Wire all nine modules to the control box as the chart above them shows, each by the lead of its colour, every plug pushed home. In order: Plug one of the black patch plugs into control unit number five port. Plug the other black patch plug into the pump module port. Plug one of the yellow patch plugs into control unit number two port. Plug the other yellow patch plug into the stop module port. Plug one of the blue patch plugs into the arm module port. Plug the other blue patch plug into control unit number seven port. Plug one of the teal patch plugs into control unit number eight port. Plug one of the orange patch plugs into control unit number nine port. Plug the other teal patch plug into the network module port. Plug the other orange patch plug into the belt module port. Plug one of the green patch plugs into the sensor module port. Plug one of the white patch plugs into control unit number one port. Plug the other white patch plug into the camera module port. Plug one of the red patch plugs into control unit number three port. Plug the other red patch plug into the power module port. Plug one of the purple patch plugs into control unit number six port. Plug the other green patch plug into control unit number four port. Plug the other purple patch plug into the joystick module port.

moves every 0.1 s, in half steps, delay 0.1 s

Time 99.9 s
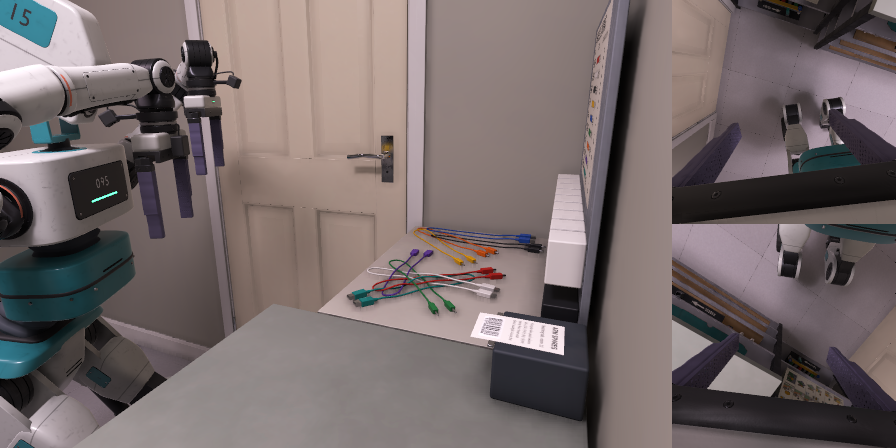C516 R419554449500600500505500600128e391499380 L419538519500600500496500400128e385486584

hold
R500496500 L500496500
R500484500e500484500 L500484500e500484500
R500468500e500466500 L500468500e500466500
R500456500e500458500 L500456500e500458500
R500450500e499456502 L500448500e499458497
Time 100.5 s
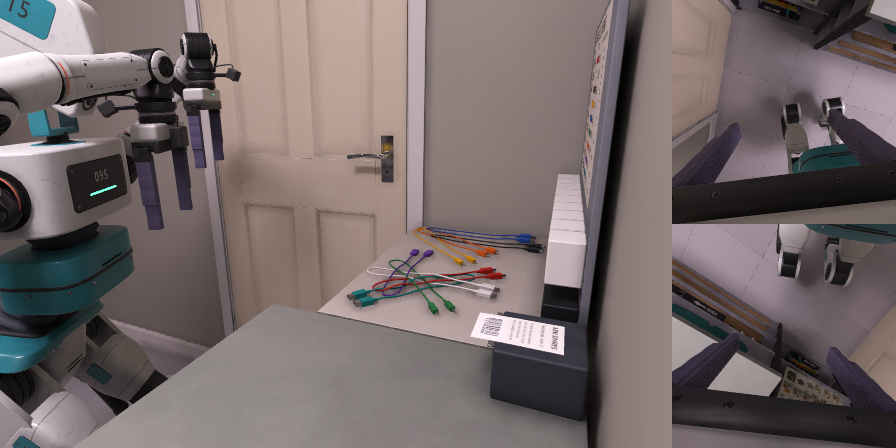C516 R419549449500600500505500600128e391495380 L419533519500600500496500400128e385482584

R500454500e499458502 L500454500e499458497
R500460500e500460500 L500462500e500460500
R500460500e500460500 L500462500e500460500
R500460500e500460500 L500458500e500460500
R500460500e500460500 L500460500e500460500
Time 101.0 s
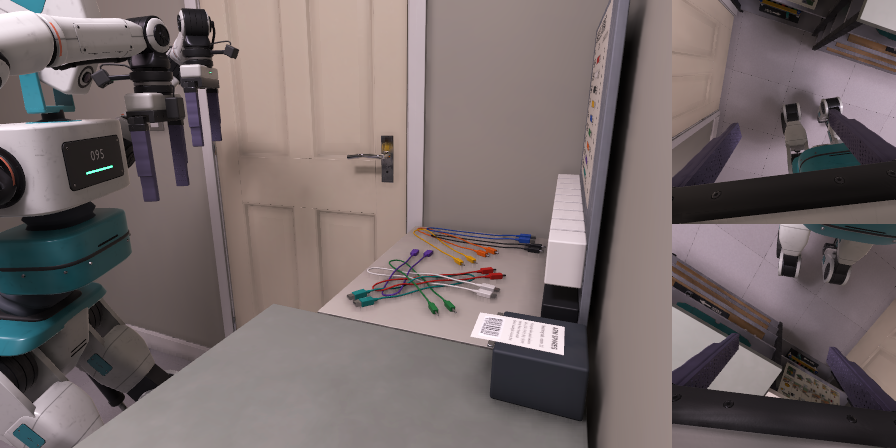C516 R419537449500600500505500600128e391483380 L420520519500600500496500400128e385471584

R500462500e500462500 L500462500e502460501
R500464500e501462498 L500464500e501462503
R500472500e501464498 L500472500e501462503
R500486500e501476498 L500486500e501476503
hold
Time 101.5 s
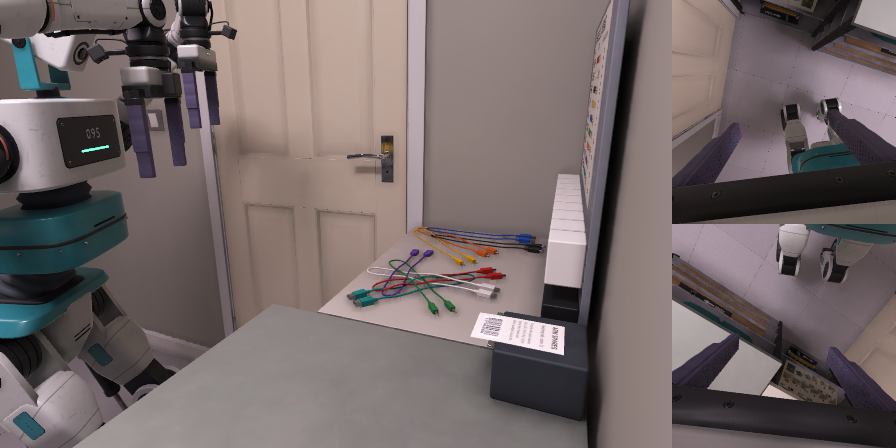C516 R419527449500600500505500600128e391471380 L419511519500600500496500400128e385459584

hold
hold
hold
hold
B501500505
B505500518
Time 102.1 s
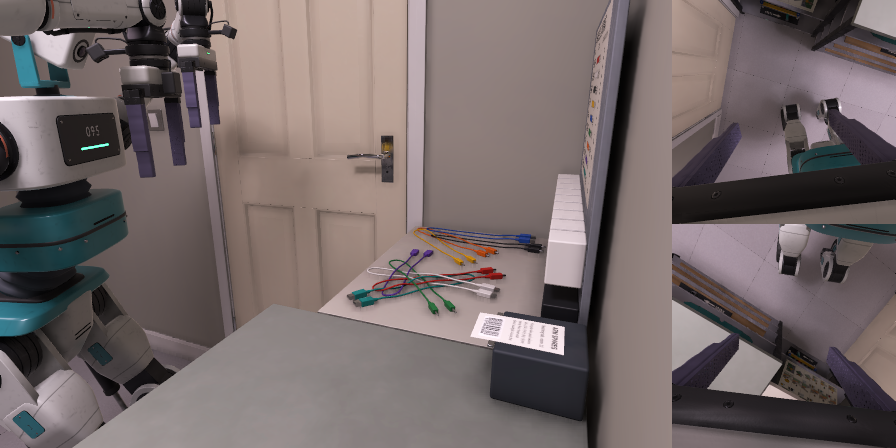C516 R419527449500600500504500600128e392472380 L419511519500600500496500400128e385459584

B509500533
R503500503 L501500503 B513501547
B515501558
L498500504 B517501566
B518501569
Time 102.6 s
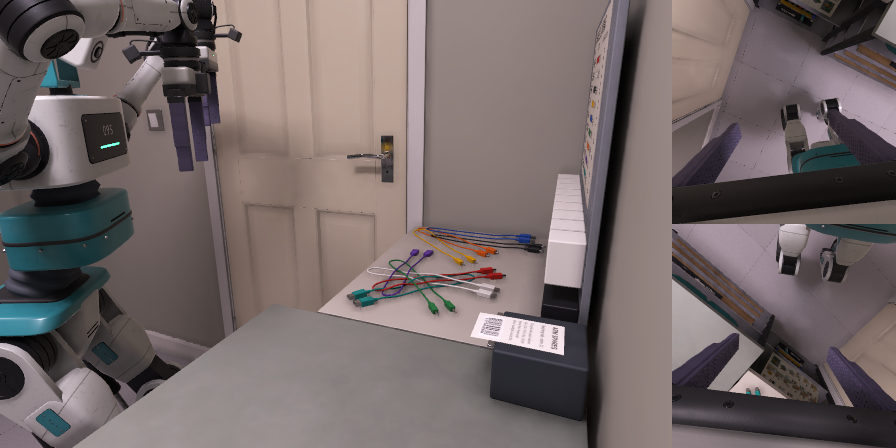C516 R430527464500600500488500599128e410471390 L419511533500600500512500401128e376459591

B518501568
B517501564
B515501556
B512501545
L501500498 B508500532
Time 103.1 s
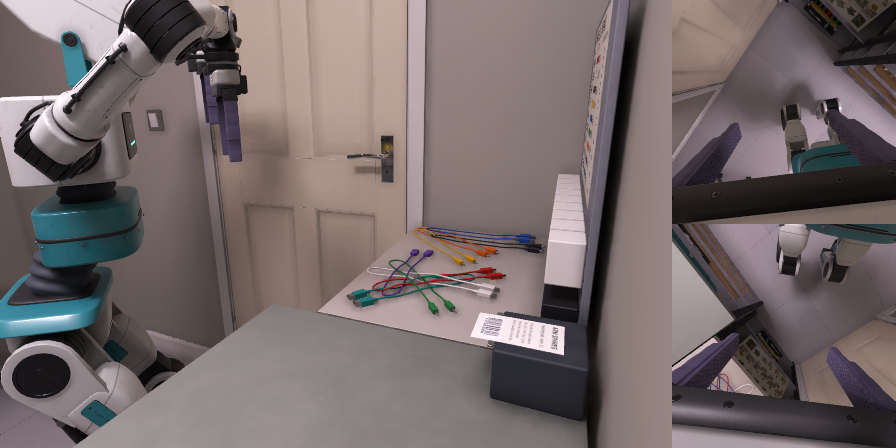C516 R441527489500600500464500593128e441471413 L414511553500600500536500407128e358459599

B504500516
R500500496 L502498496 B505500501
B515500489
B529499479
B542499470
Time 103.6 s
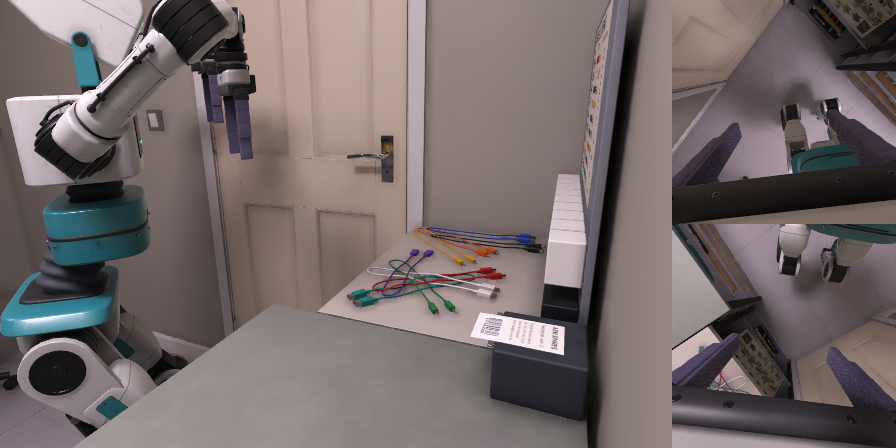C516 R446527493500600500462500593128e449472419 L417511556501600500538500407128e357459601

B552498464
B557498460
B559498459
B557498460
B551498464
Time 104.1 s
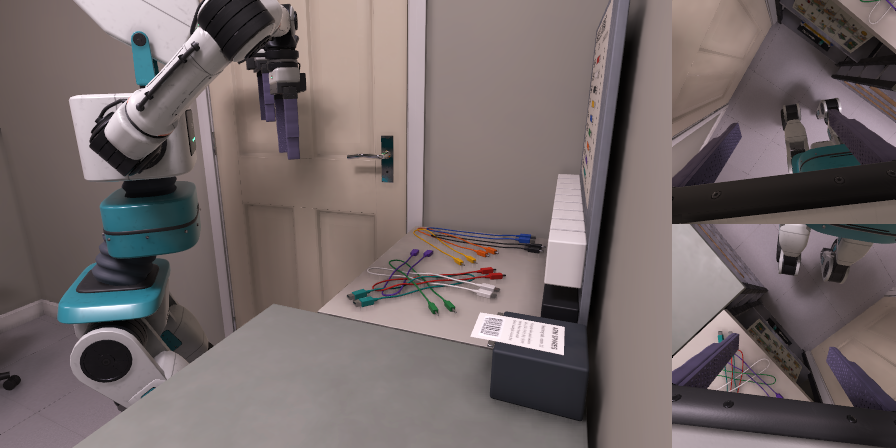C516 R475527488500600500476500597128e465472415 L455511556500600500524500403128e399459608

B542499470
R496498498 B530499479
B515500489
R496498500 B503500495
B499500491
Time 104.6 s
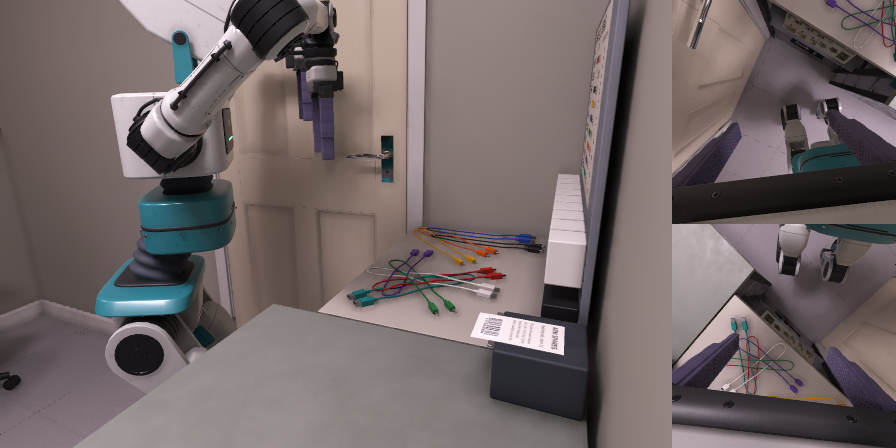C516 R490527484500600500485500599128e476472411 L477511553500600500515500401128e431459610

B499500481
B500500469
B500500459
B501500451
L501500498 B501500443
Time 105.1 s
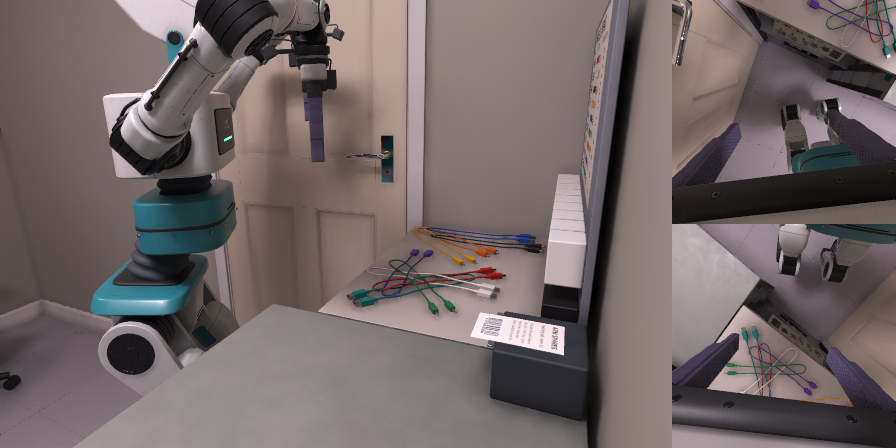C516 R487527474500600500495500600128e468472404 L481511544500600500505500400128e440459607

R501500498 B500500437
B500500431
B500500427
B500500424
B500500422
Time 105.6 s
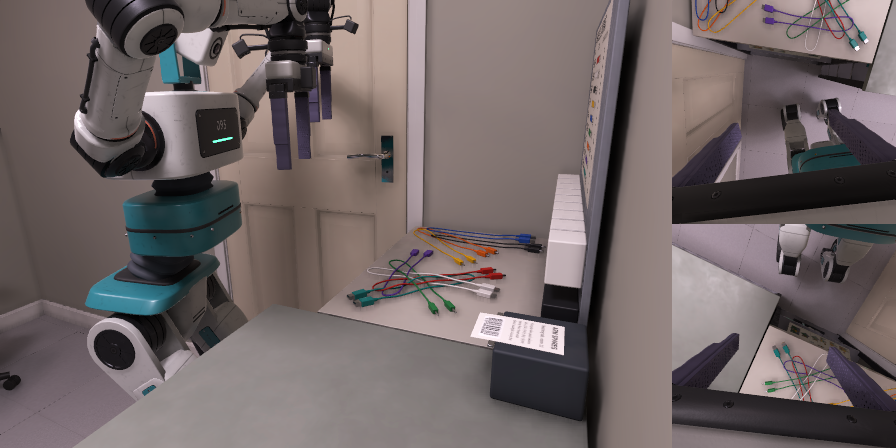C516 R477527452500600500521500598128e441472390 L490511521500600500479500402128e465459593

L498500499 B500500422
B500500424
B500500427
B500500431
B500500437
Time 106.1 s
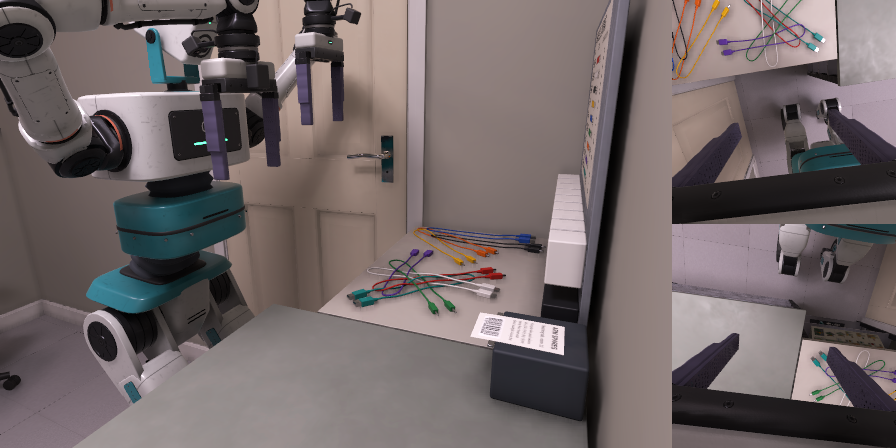C516 R459527431500600500549500587128e406472382 L491511493500600500451500413128e488459569

B500500444
B500500452
B500500461
L501500503 B500500470
B500500480
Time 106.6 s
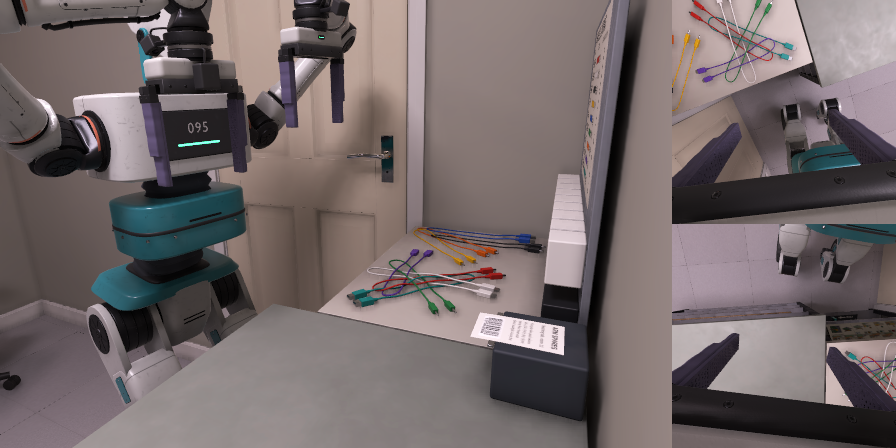C516 R445527421500600500564500576128e382472383 L488511476500600500436500423128e500459550

R502500501 B500500490
hold
hold
hold
hold
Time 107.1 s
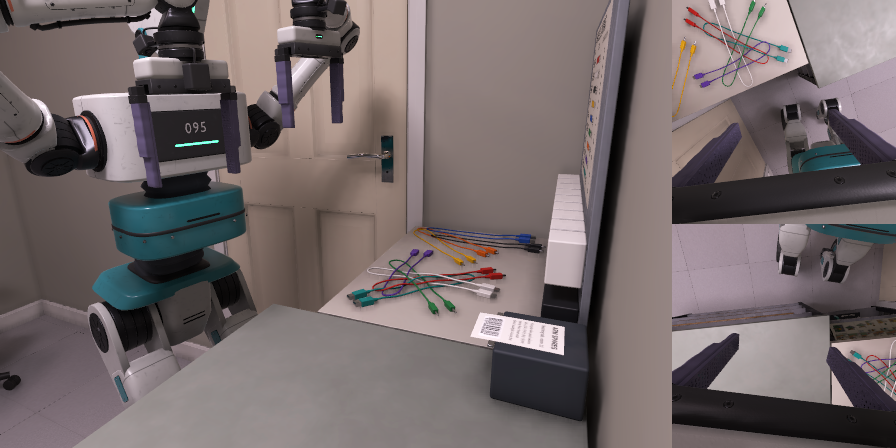C516 R443527420500600500566500575128e378472384 L487511474500600500434500425128e502459546

hold
L507502499498500499500
L519508495494498500500
L537514489489496500500
L553520487486494498500
L570526484482494497500e531544528
L586534486478492495500e537558537
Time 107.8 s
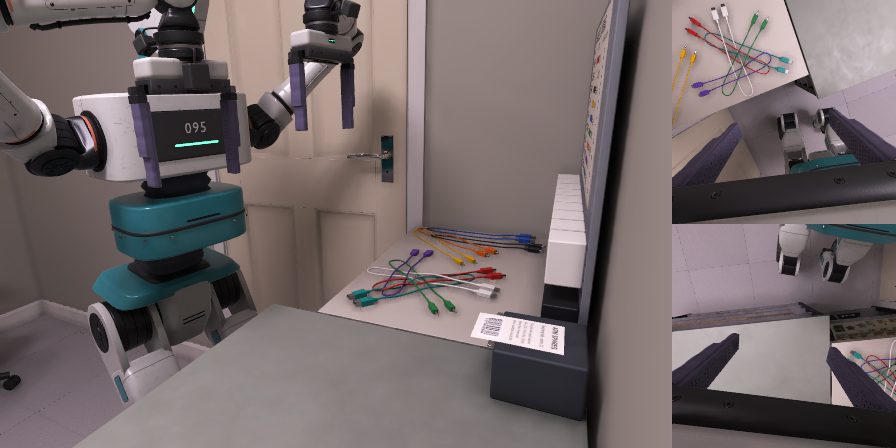C516 R443527420500600500566500575128e378472384 L495514472501600492436494423128e505463550

L602540490475488492500e535564547
L614546496472484488500e529570555
L623552506473482487500e522576561
L630560520475482483500e515586567
L635564535476480479500e504588573
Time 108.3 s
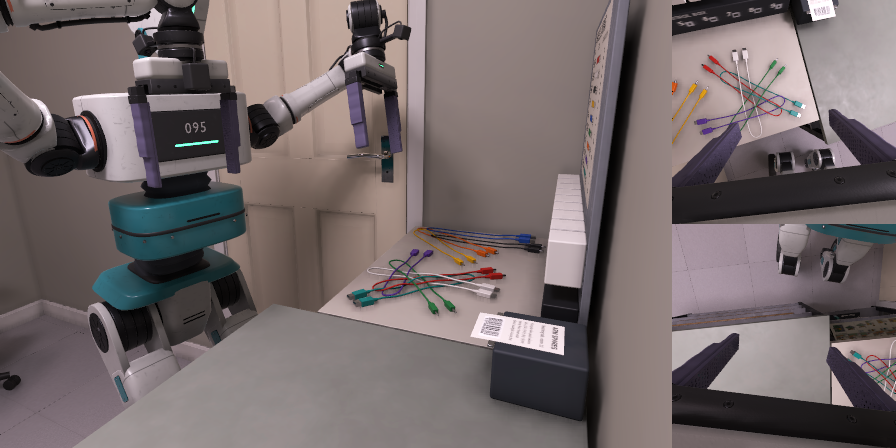C516 R443527420500600500566500575128e378472384 L527527470512594468446479419128e515486566

L634566554480478476500e491584574
L629568571485478474500e479580576
L618568586490480472500e469578574
L606564599495480470500
L591558610500480470500
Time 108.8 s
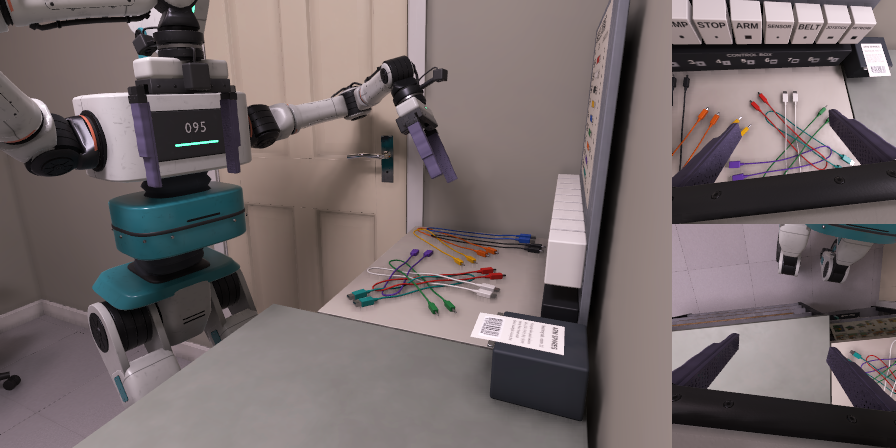C516 R443527420500600500566500575128e378472384 L562546488539583459457478413128e509508587

L574550613503482471500
L558544611507486473500
L544536603510488476500
L533528592510490480500
L521520578509492484500
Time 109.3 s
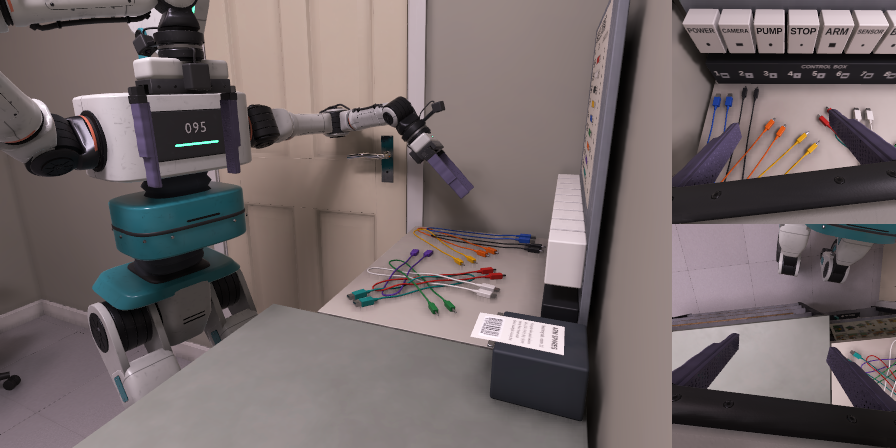C516 R443527420500600500566500575128e378472384 L579558515562572469465491407128e496517599

L513514562507494488500
L507510540506496492500
L502506520504498495500
hold
hold
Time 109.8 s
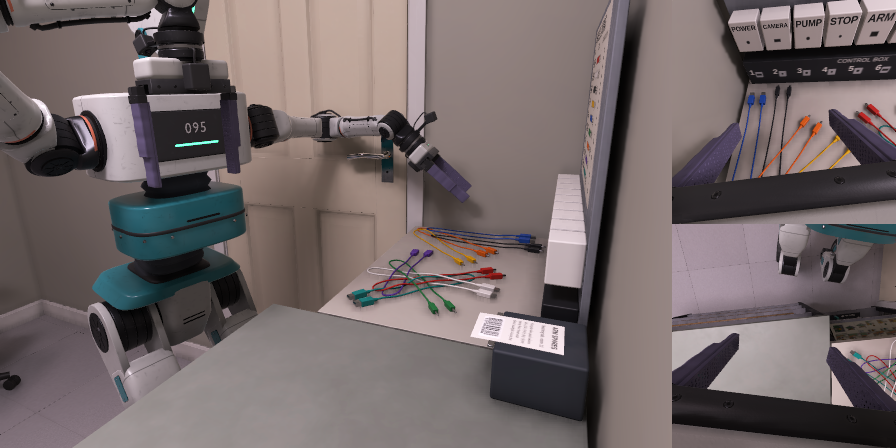C516 R443527420500600500566500575128e378472384 L583562530571567476468500405128e488520605

hold
R500492500e500494500 L501492498e503486499
R500478500e500478500 L502478501e503470499
R500464500e500464500 L500464500e503462499
R500460500e500460500 L500458500e501460498
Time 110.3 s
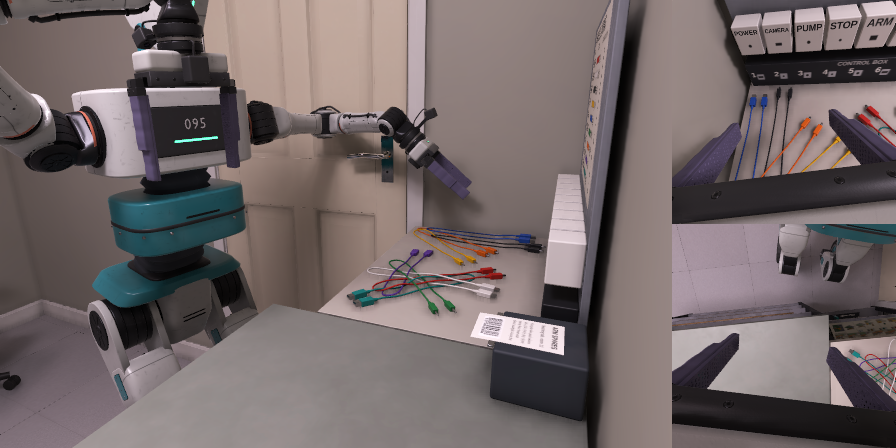C516 R443524420500600500566500575128e378469384 L583558530571567476468500405128e488517605

R500464500e500462500 L500464500e500460500
R500476500e500474500 L500478500e500472500
hold
hold
hold
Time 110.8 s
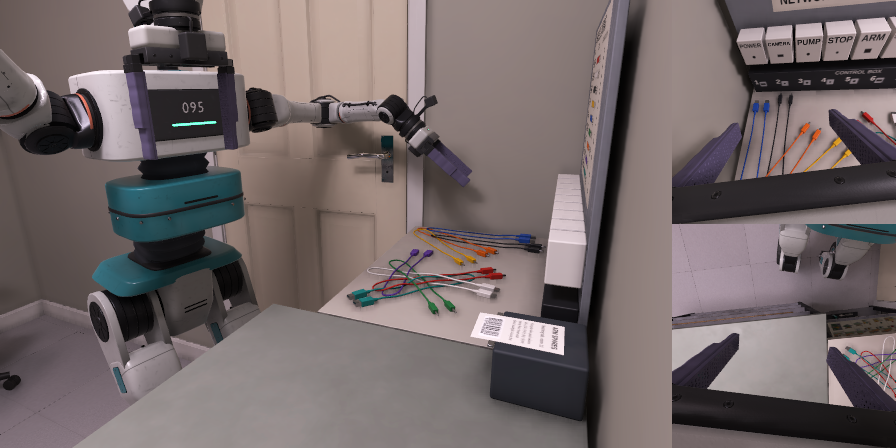C516 R443517420500600500566500575128e378462384 L583552530571567476468500405128e488509605

hold
hold
R500500500 B500500496
B500500483
B500500469
L499498497 B500500464
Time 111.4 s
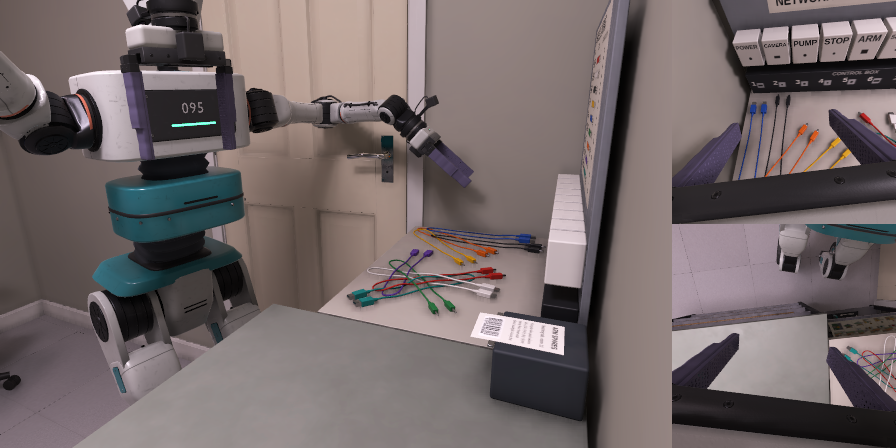C516 R441517419500600500568500573128e375462385 L583552526570567475466500406128e490509603

R498500499 B500500472
hold
R502500501 L501500503
R502500501
hold
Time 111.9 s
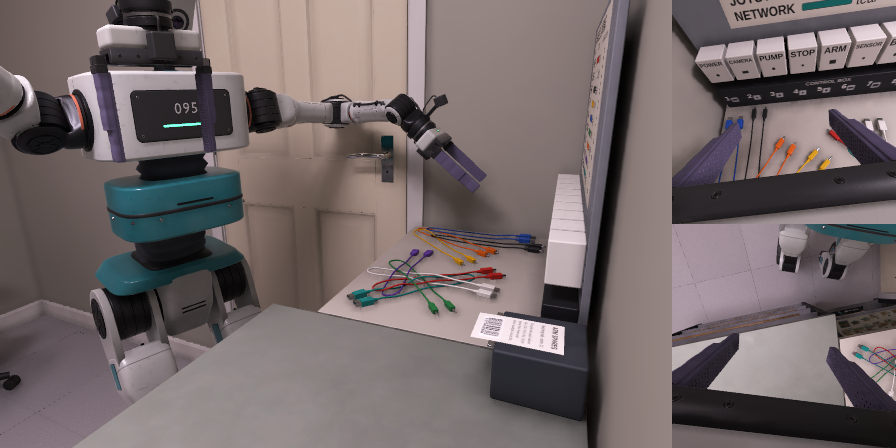C516 R434517416500600500574500568128e366462387 L584552511568567470459500409128e498509595

hold
L492510518501490503488
L485522541500480506470
L479530556499474508500
L473536565500468511461
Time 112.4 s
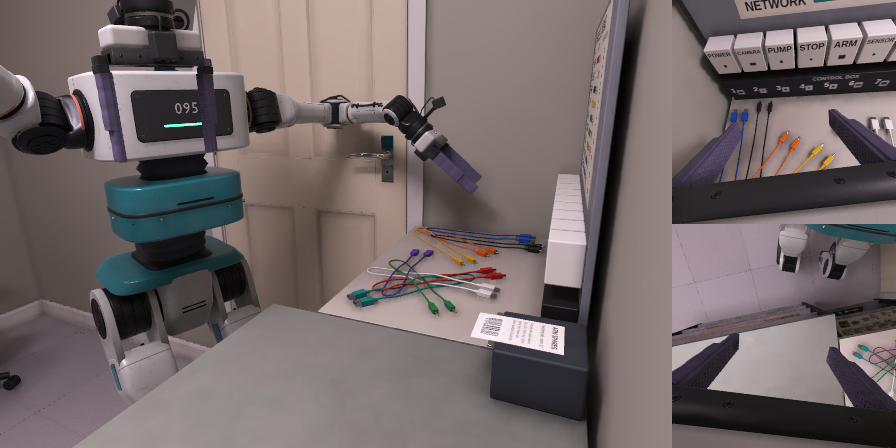C516 R434517416500600500573500568128e366462387 L583554516569568475466499406118e496509597

L471538568501466513500
L471536568501466513482e479508513
L471536570500466511500e478510512
L471536570500466511482e481506509
L471538570501466513500e484504508
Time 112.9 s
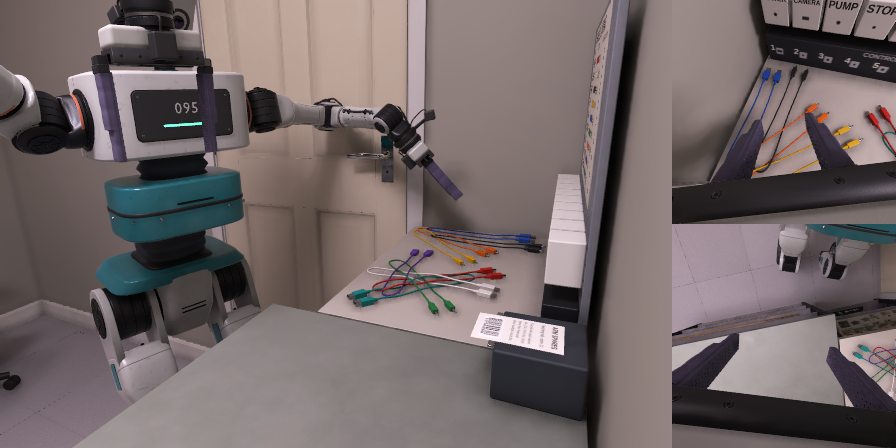C516 R434517416500600500573500568128e366462387 L575564535566575496497497400061e490511600

L470538567501466513482
L471536564502464512500
L472534562502466512490
L472536562500466511500
L471542564498466510500e484506508
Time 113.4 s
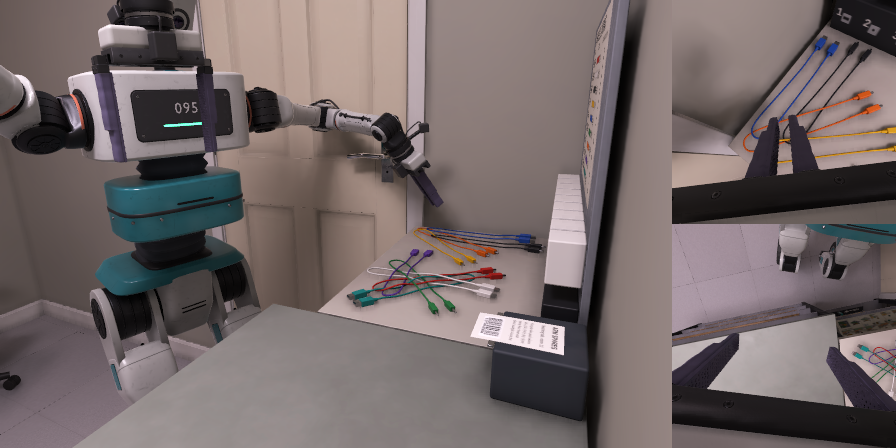C516 R434517416500600500573500568128e366462387 L567574553555582516530499405014e486511602

L472546566497466507500e482508508
L475548565498468506500e482506508
L479540554498474506500e488508504
L485528537498480504500
L492516518499488502500
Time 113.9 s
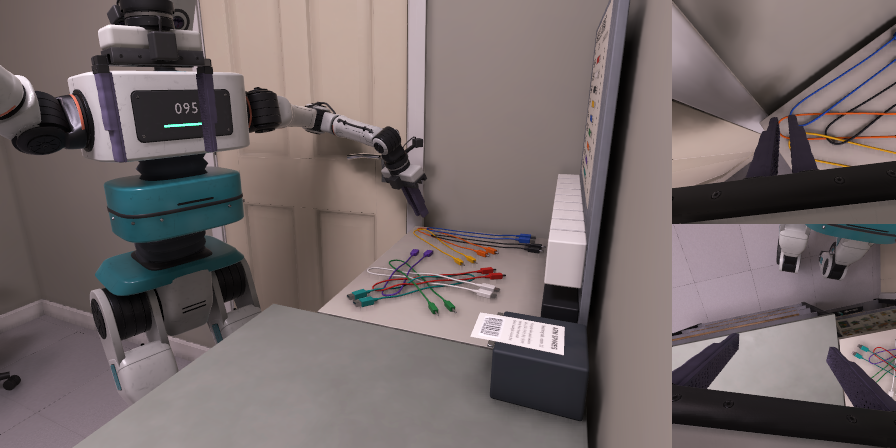C516 R434517416500600500573500568128e366462387 L561586571542586529557500418014e482513604

hold
hold
hold
L500514500
L501528503
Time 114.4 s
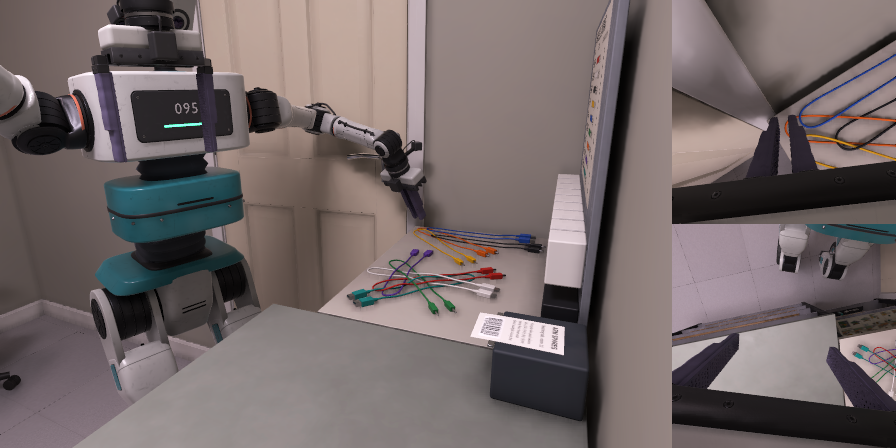C516 R434517416500600500573500568128e366462387 L560588573539587531562500421014e482513604

L503528503
L502520501
L501518498
L498518499
L500510500
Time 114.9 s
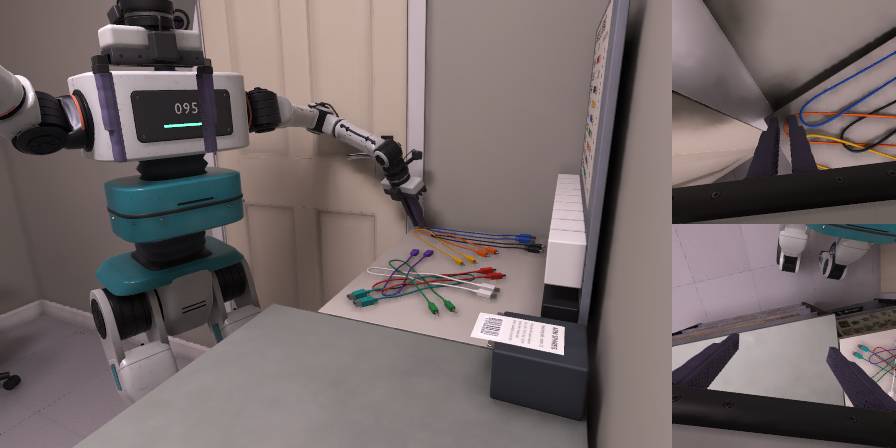C516 R434517416500600500573500568128e366462387 L560595573539587531562500421014e484513604

hold
hold
L500500500500500500486
hold
hold
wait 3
